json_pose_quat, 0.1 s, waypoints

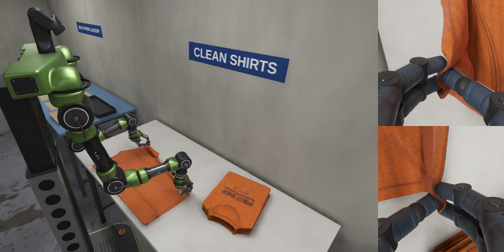R 534 -240 55, 42 14 -90, 86 27 44, 0, tips 0 -9 144, 12 2 146, -12 3 147. L 458 250 107, 65 -2 -76, -76 3 -65, 0, tips 0 9 144, 12 -3 146, -12 -3 146. Base. Camera 108 -1086 1017, 40 77 -50, 89 -46 -1
{"right": {"position": [0.534, -0.240, 0.055], "rotation": [0.132, 0.574, 0.787, 0.183], "gripper": 0.000, "thumb": [0.000, -0.009, 0.144], "index": [0.012, 0.002, 0.146], "middle": [-0.012, 0.003, 0.147]}, "left": {"position": [0.458, 0.250, 0.107], "rotation": [0.242, -0.650, 0.675, -0.251], "gripper": 0.000, "thumb": [0.000, 0.009, 0.144], "index": [0.012, -0.003, 0.146], "middle": [-0.012, -0.003, 0.146]}, "base": [0.000, 0.000, 0.000]}

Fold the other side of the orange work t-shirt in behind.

{"right": {"position": [0.535, -0.240, 0.055], "thumb": [0.000, 0.015, 0.130], "index": [0.012, -0.015, 0.135], "middle": [-0.012, -0.019, 0.134]}, "left": {"position": [0.459, 0.251, 0.107], "rotation": [0.238, -0.648, 0.678, -0.251], "thumb": [0.000, -0.016, 0.130], "index": [0.012, 0.016, 0.135], "middle": [-0.012, 0.017, 0.135]}}
